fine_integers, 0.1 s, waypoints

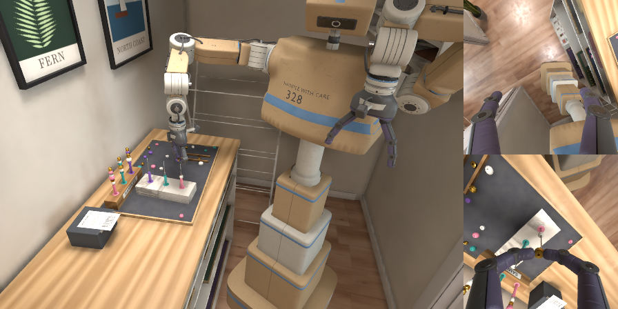R 390 -354 178, 0 0 -100, 32 95 0, 11, tips 0 -17 130, 0 10 130. L 333 237 456, 0 0 -100, 0 -100 0, 126, tips 0 75 146, 0 -74 147. Base. Camera 978 363 806, -66 -52 -54, -64 77 4
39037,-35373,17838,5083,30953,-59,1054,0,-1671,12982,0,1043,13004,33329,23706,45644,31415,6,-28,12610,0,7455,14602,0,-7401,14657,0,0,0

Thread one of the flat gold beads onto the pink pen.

38991,-35021,16550,5075,30959,-65,0,0,-1407,12857,0,675,12850,33293,23640,45658,31410,8,-14,12610,0,7455,14602,0,-7401,14657,-50,-26,1
